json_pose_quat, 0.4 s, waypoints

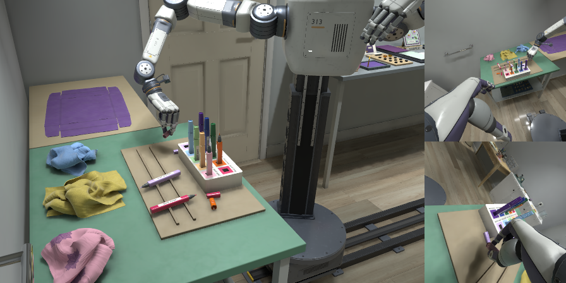R 292 -549 881, 19 -4 -98, 48 87 6, 3, tips 15 33 125, 16 59 126, 7 43 68, -10 41 61, -21 40 55. L 401 80 1254, -31 -16 -94, -60 80 6, 96, tips 15 12 123, 21 -106 124, 4 -106 125, -13 -107 122, -28 -104 102. Base. Camera 1503 -284 1456, -89 -8 -45, -9 100 0
{"right": {"position": [0.292, -0.549, 0.881], "rotation": [0.096, 0.251, 0.963, 0.005], "gripper": 0.003, "thumb": [0.015, 0.033, 0.125], "index": [0.016, 0.059, 0.126], "middle": [0.007, 0.043, 0.068], "ring": [-0.010, 0.041, 0.061], "little": [-0.021, 0.040, 0.055]}, "left": {"position": [0.401, 0.080, 1.254], "rotation": [0.174, 0.318, -0.932, 0.028], "gripper": 0.096, "thumb": [0.015, 0.012, 0.123], "index": [0.021, -0.106, 0.124], "middle": [0.004, -0.106, 0.125], "ring": [-0.013, -0.107, 0.122], "little": [-0.028, -0.104, 0.102]}, "base": [0.000, 0.000, 0.000]}

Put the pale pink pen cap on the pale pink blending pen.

{"right": {"position": [0.346, -0.514, 0.944], "rotation": [-0.044, 0.305, 0.948, 0.075], "gripper": 0.000, "thumb": [0.016, 0.040, 0.124], "index": [0.017, 0.053, 0.124]}, "left": {"position": [0.401, 0.079, 1.254]}}
